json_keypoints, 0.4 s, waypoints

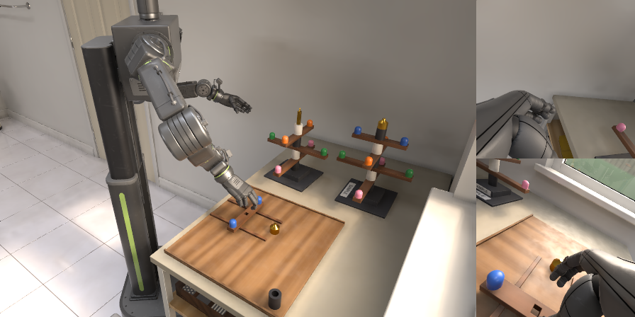R 336 -269 81, 16 21 -96, 78 -63 0, 47, tips 13 10 104, 20 69 105, 5 69 105, -8 34 56, -18 33 50. L 370 259 201, 61 -61 -51, -63 -76 15, 81, tips 13 10 103, 18 -89 104, 3 -90 105, -11 -90 102, -24 -88 86. Base. Camera 257 -1151 742, 5 87 -49, 100 -6 -1
{"right": {"points": [316.1, -293.3, 196.9, 309.7, -247.6, 81.2, 361.8, -289.7, 81.0], "thumb": [12.7, 9.5, 104.4], "index": [20.3, 68.9, 105.1], "middle": [5.2, 69.3, 105.5], "ring": [-8.2, 33.7, 55.5], "little": [-17.5, 33.1, 49.7]}, "left": {"points": [296.7, 332.1, 261.4, 337.6, 220.5, 208.3, 401.5, 296.7, 192.8], "thumb": [12.7, 10.3, 103.3], "index": [17.7, -89.1, 104.2], "middle": [3.3, -89.5, 105.2], "ring": [-10.5, -90.1, 102.1], "little": [-23.6, -87.9, 85.7]}, "base": [0.0, 0.0, 0.000]}

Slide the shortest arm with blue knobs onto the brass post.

{"right": {"points": [310.7, -299.0, 184.7, 303.8, -253.5, 68.8, 356.0, -296.1, 68.6], "thumb": [12.7, 9.6, 104.4], "index": [20.2, 68.6, 105.8], "middle": [5.2, 69.4, 105.5], "ring": [-8.2, 33.6, 55.5], "little": [-17.3, 33.1, 49.7]}, "left": {"points": [296.9, 332.1, 261.2, 337.8, 220.6, 208.1, 401.7, 296.8, 192.6]}}
